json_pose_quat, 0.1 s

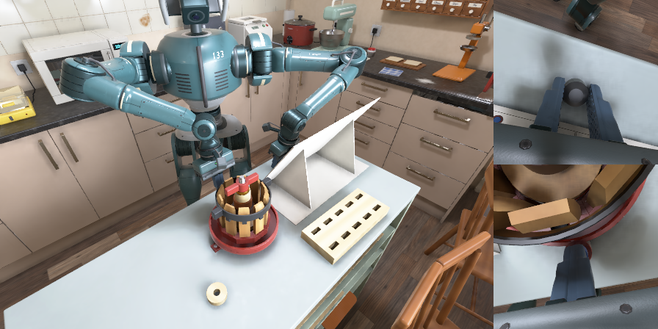R 441 12 77, 19 11 -98, 50 -87 0, 0. L 277 238 18, -21 -15 -97, -57 82 0, 25. Base. Camera 996 3 617, -77 13 -63, 18 98 -2
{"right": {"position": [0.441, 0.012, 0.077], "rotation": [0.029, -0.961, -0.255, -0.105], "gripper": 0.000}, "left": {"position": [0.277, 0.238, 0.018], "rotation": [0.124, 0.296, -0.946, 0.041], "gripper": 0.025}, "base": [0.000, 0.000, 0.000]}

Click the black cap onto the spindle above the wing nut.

{"right": {"position": [0.441, 0.012, 0.057], "rotation": [0.029, -0.961, -0.255, -0.102]}, "left": {"position": [0.277, 0.239, 0.017], "gripper": 0.000}}
